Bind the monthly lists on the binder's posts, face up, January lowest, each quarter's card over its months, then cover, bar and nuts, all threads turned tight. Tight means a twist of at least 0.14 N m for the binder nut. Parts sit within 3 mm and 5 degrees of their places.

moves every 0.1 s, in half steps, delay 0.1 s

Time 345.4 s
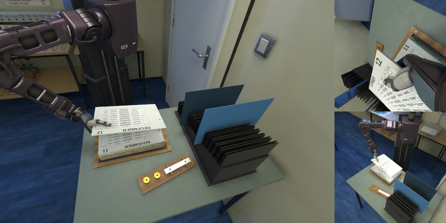C544 R445626353599489502511592463000t514533603i518547605m503545604r489541602l477543592e382548348

R500538500523502508500
R502514501
hold
hold
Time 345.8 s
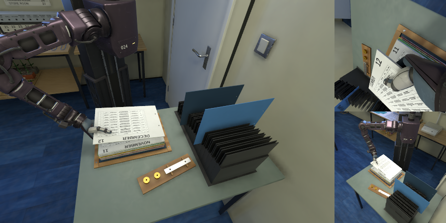C544 R444634351600495499505597478000t514533603i518547605m503545604r489541602l477543592e380552350

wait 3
R502498505
hold
Rt500509497r500498499
hold
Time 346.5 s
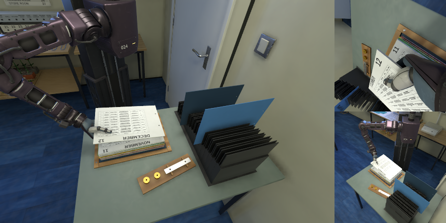C544 R445634352600495499505597478000t514533603i518547605m503545604r489541602l477543592e380552350

hold
R503506503
R505514504501498498500
R505512504
hold
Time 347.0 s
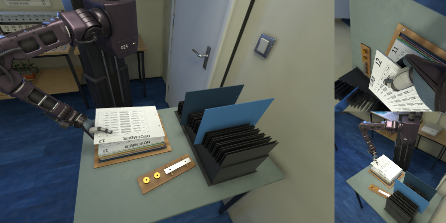C544 R445636352600494499505597478000t513533604i518547605m503545604r489541602l477543592e379554350

R502500501500500500500
hold
hold
R501504503
R501508503
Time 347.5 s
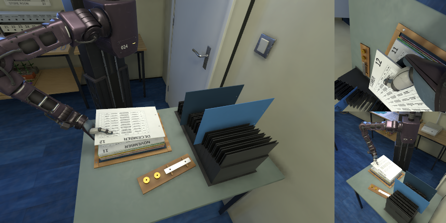C544 R445636352600494500505597478000t513533604i518547605m503545604r489541602l477542592e379555351

R501512503
R502512501500500500500
R502516501
R504516502
